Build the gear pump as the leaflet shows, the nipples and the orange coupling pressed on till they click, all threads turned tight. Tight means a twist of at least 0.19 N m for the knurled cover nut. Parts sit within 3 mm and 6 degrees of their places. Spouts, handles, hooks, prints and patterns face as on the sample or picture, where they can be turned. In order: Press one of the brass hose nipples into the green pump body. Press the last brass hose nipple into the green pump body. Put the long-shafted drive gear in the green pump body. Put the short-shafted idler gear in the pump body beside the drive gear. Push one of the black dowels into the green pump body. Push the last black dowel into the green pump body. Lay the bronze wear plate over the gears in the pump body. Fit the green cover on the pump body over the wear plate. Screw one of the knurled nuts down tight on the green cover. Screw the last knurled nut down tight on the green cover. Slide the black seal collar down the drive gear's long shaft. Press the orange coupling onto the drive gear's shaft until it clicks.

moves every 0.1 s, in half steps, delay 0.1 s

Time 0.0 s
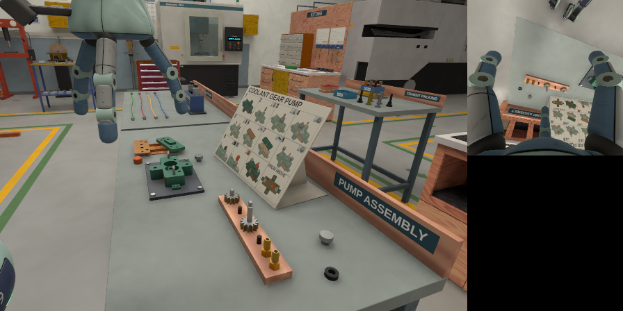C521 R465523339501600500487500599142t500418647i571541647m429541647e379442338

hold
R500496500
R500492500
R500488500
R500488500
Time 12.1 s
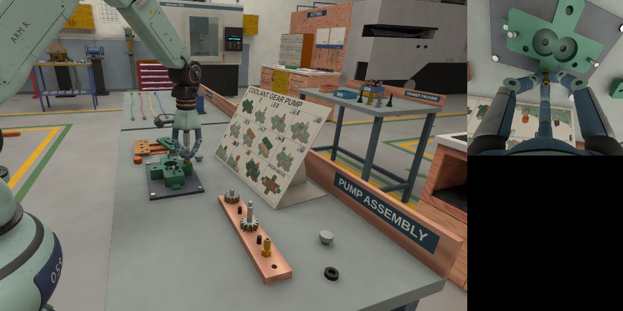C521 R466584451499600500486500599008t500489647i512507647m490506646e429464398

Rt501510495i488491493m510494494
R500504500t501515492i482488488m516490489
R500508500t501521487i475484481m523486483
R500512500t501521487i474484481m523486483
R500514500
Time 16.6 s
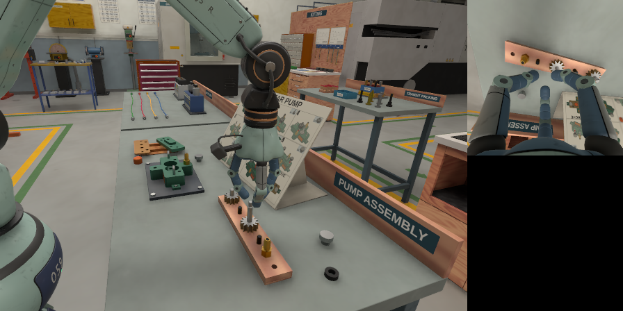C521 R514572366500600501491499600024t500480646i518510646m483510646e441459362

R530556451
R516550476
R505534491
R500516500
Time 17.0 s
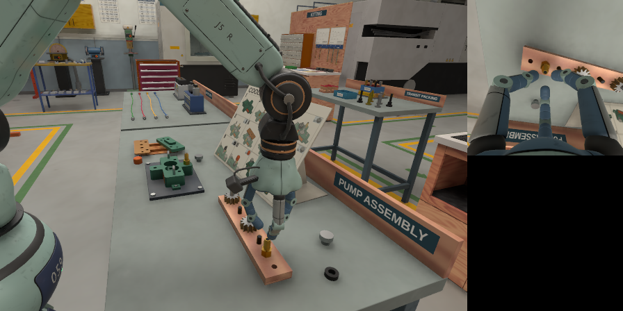C521 R520582357500600500492500600024t500480646i518510646m483510646e450466358

hold
hold
R500500500
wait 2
R500514500
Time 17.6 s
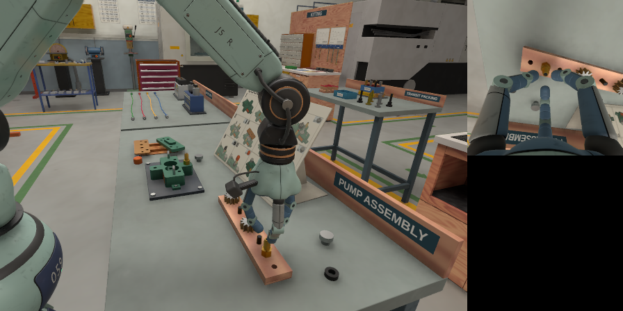C521 R520583357500600500492500600024t500480646i518510646m483510646e451466358

R499528502
R499534502
R500530500
R500518500
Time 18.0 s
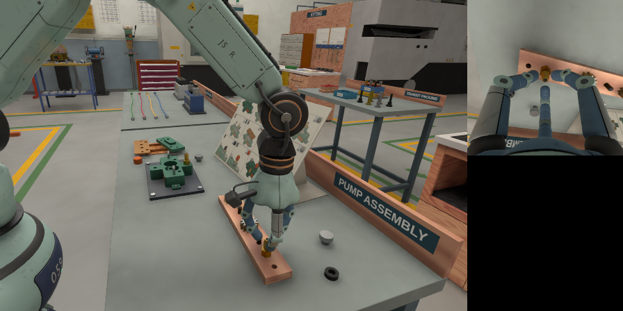C521 R519589357500600500492500600024t500480646i518510646m483510646e454469358

hold
R500500500
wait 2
Rt500505500i496498500m504498500
hold
Rt500505500i496498500m504498500
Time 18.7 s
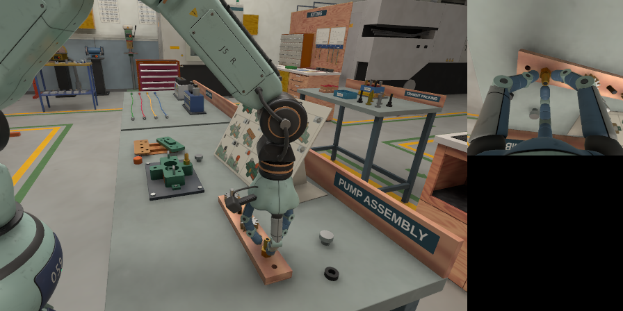C521 R519590357500600500492500600021t500482647i516509647m484509646e454470358

Rt500505500i496497500m504498500
Rt500505500i496497500m504498500
Rt500505500i496497500m504498500
Rt500499500i500500499m504497500
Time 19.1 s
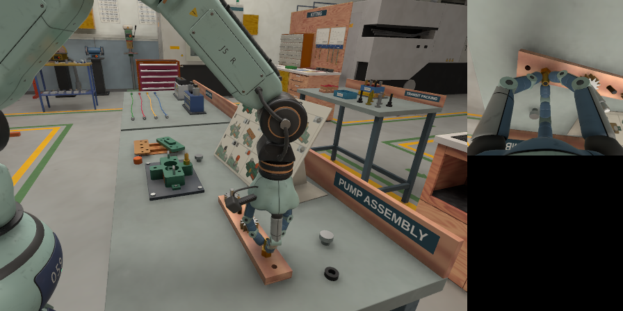C521 R519590357500600500492500600011t500487647i513507647m489507647e454470358

Ri500500499m504497500
Rt500504498i495497497m503498498
Rt500509497i490494496m506497496
Rt500510496i489494495
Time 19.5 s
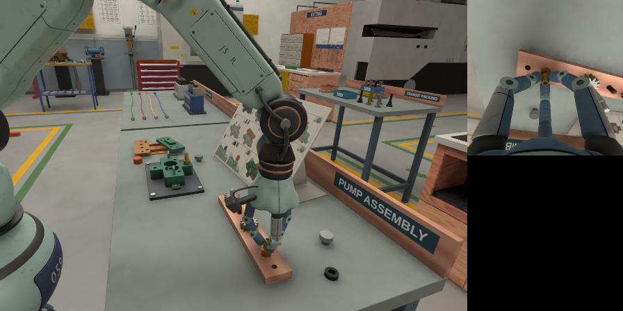C521 R520590357500600500492500600011t500486647i513507647m491505647e454470358

Ri491494496m506497496
Rm507496496
Rt500507497
Ri492493495
